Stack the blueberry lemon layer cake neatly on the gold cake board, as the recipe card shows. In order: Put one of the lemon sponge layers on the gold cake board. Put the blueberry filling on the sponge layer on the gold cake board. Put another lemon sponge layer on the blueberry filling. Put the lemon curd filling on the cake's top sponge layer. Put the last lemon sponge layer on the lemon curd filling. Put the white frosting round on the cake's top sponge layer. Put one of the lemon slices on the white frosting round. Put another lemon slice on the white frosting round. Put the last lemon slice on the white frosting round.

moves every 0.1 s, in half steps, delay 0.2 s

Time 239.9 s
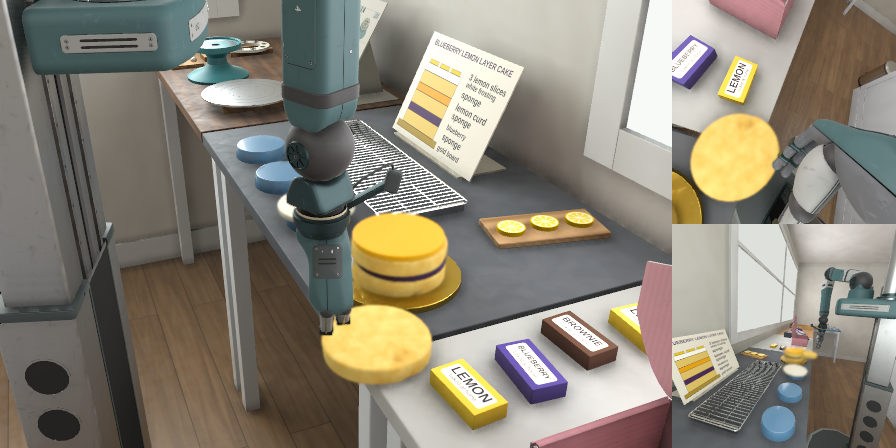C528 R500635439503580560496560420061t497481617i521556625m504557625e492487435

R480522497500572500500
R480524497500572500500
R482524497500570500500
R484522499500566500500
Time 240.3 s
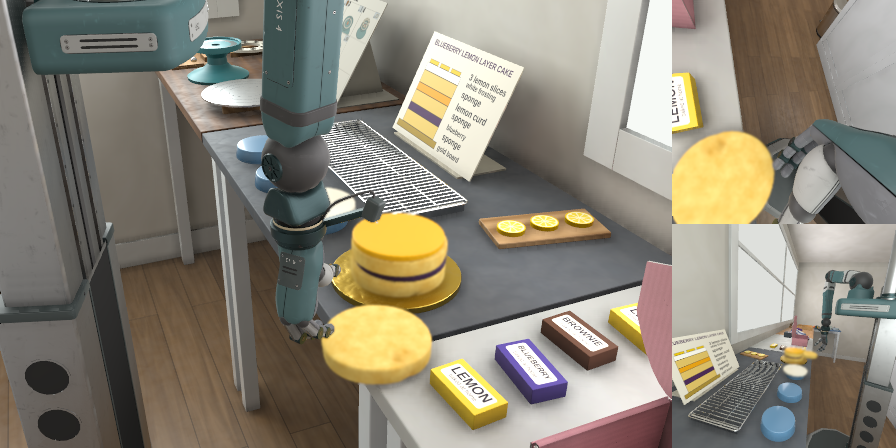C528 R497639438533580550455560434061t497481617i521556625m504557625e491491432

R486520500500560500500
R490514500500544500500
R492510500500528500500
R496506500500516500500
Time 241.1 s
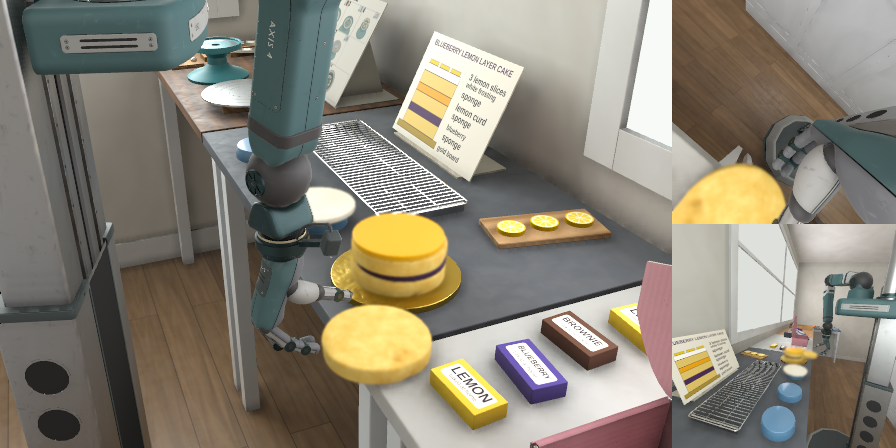C528 R493645437555580524427560468061t497481617i521556625m504557625e492498430

R506540502
R506540502
R506538504
R510532504
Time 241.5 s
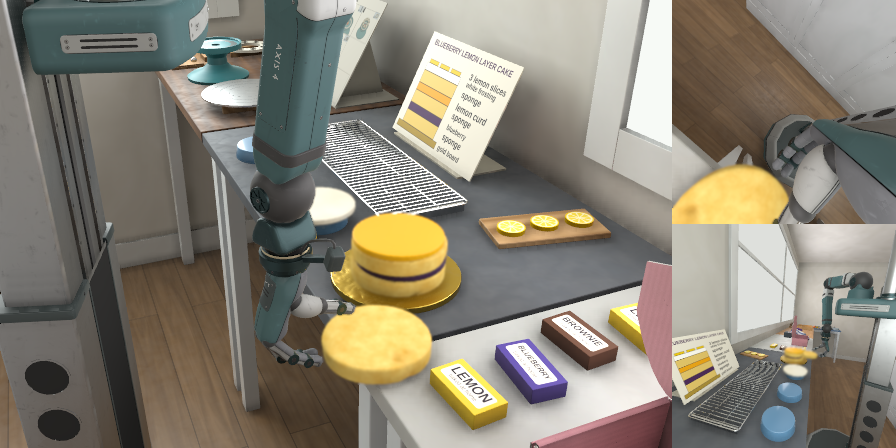C528 R494651437555580524427560468061t497481617i521556625m504557625e493503430

R520520509
R530508513
R531502515
R528500513
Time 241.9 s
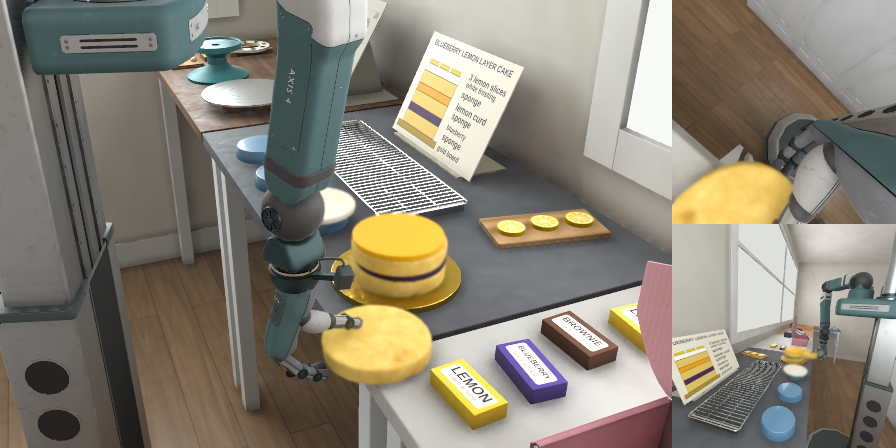C528 R498657439555580524427560468061t497481617i521556625m504557625e496510431

R520500509
R510498502
R504488502
R502478502
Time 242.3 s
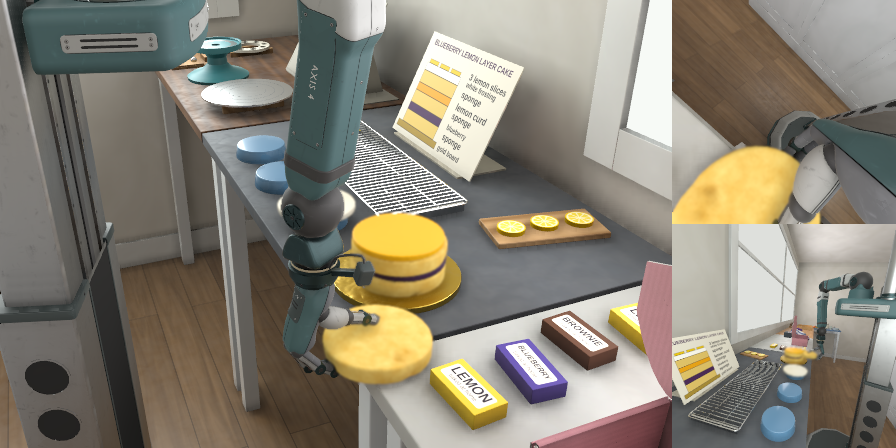C528 R503657441555580524427560468061t497481617i521557625m504557625e500510436

R502474500
R502472500
R502470500
R504470502
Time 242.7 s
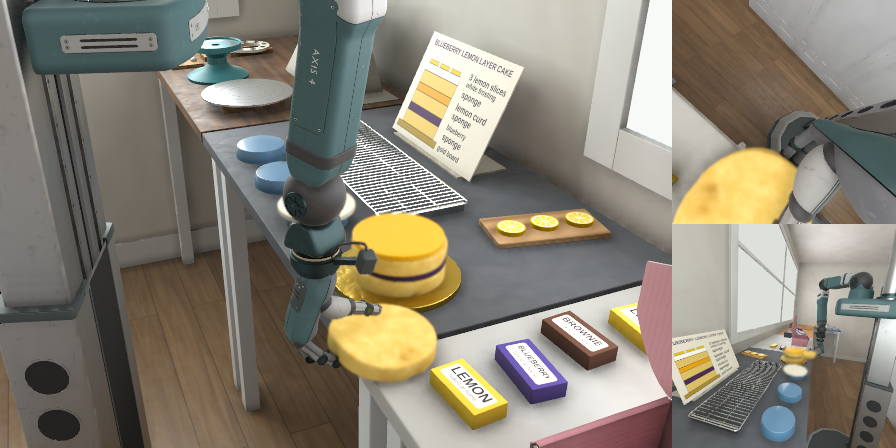C528 R503653441555580524427560468061t497481617i521557625m504557625e500506437

R502482502
hold
hold
R506494502t518511507i500506500m500506500
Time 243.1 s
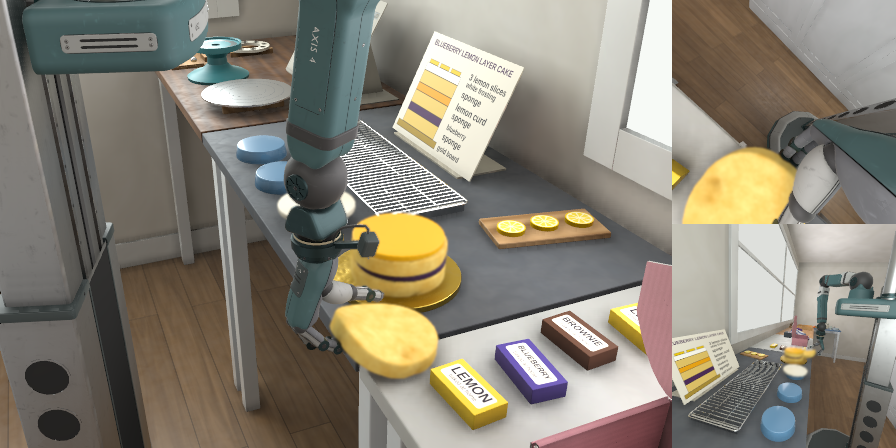C528 R504648442555580524427560468061t497481617i521557625m504557626e500501438

R510486504t518517507
R508484504
R506488502
R504490500t502507501
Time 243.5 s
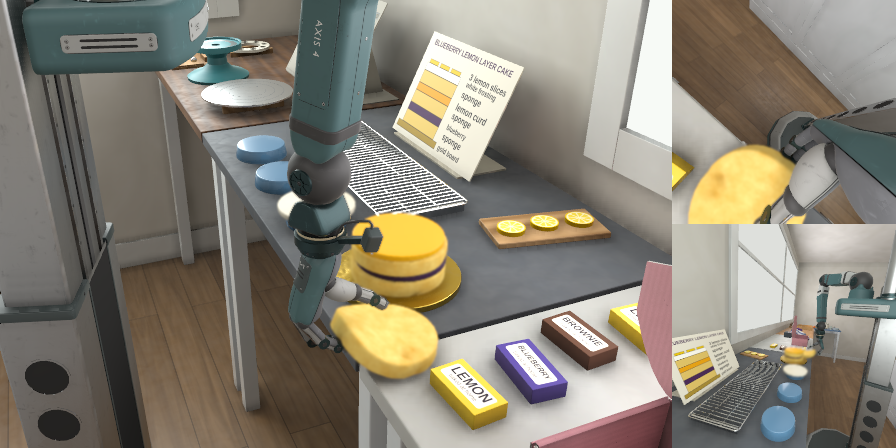C528 R505646442555580524427560468054t512493624i521563626m504563626e500499439

R504488500t501513500
R504488502
R504488502t500511500
R504490502t500514500
